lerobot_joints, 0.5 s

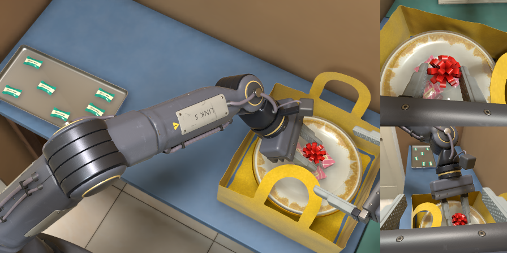R joints 28 25 13 72 42 93 66, 503 -232 289, 8 93 -37, 99 -1 17, 110. L joints -51 56 -38 75 -114 -48 -84, 561 -179 132, 22 -68 -69, -95 -31 0, 44. Torso joints 359. Camera 98 -222 1124, 34 25 -91, 58 -81 0
{"right_j1.pos": 28.5, "right_j2.pos": 24.8, "right_j3.pos": 13.4, "right_j4.pos": 71.8, "right_j5.pos": 42.0, "right_j6.pos": 93.3, "right_j7.pos": 66.1, "right_grip.pos": 100, "left_j1.pos": -50.5, "left_j2.pos": 56.2, "left_j3.pos": -37.8, "left_j4.pos": 74.7, "left_j5.pos": -114.2, "left_j6.pos": -47.6, "left_j7.pos": -84.2, "left_grip.pos": 40, "t1.pos": 359.3}

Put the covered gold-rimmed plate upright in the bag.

{"right_j1.pos": 28.5, "right_j2.pos": 24.8, "right_j3.pos": 13.4, "right_j4.pos": 71.8, "right_j5.pos": 42.0, "right_j6.pos": 93.3, "right_j7.pos": 66.0, "right_grip.pos": 100, "left_j1.pos": -47.6, "left_j2.pos": 58.9, "left_j3.pos": -34.1, "left_j4.pos": 77.6, "left_j5.pos": -109.9, "left_j6.pos": -43.3, "left_j7.pos": -91.6, "left_grip.pos": 38, "t1.pos": 359.4}
